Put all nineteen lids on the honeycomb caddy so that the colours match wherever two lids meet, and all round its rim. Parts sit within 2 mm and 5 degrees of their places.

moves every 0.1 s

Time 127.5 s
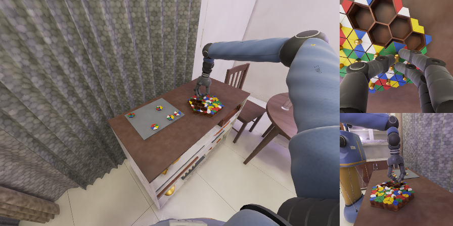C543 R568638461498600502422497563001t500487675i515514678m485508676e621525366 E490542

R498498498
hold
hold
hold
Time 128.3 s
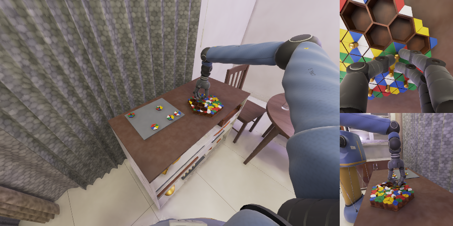C543 R568645460499600501422499563001t500487675i515514678m485508676e620528367 E490542

R499506498t500501500i500498499
R498503497t500499500i500501500m500501500
Rt500498499i500503500m500503500
Rt500497500i500504500m500504500
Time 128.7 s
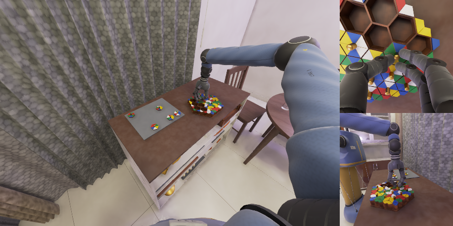C543 R568646460499600501422499563005t500484675i515515678m485509676e620529367 E490542

Rt500497500m500504500
hold
R499497498t500498500
R500489499
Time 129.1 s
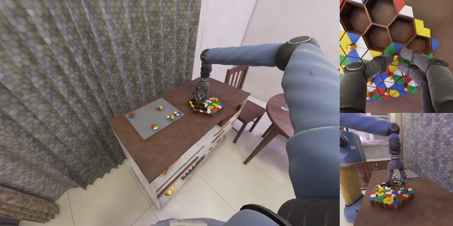C543 R568646460499600501422499563010t500482676i515518678m485512676e620529367 E490542

R499479498m500502500e497491500
R490476492m500504501e497487499
R478479483t500499501m500505502
R463487472
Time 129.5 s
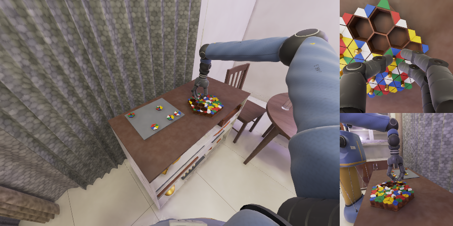C543 R562638456499600501422499563013t500481676i515518678m485516677e620524366 E490542

R452493465500499500500t500499501m500503501e492491502
R447497461m500502501e486486504
R446497459499499500500e484488505
R446498459e484497507
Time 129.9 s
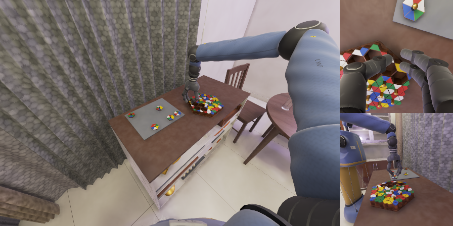C543 R540637440500600501422499562015t500480677i515518678m485518678e617519367 E490542

R446499459499499500500e483502508
R447500460e481503509
R446499460e477502510
R446498460499499501500e475501510
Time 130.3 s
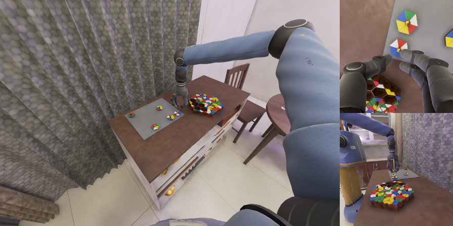C543 R518637423500600501421500561015t500480677i515518678m485518678e609518370 E490542

R446498459e473501510
R446499459499499500500e465490509
R446499459e460484508
R446499460499499500500e461490508
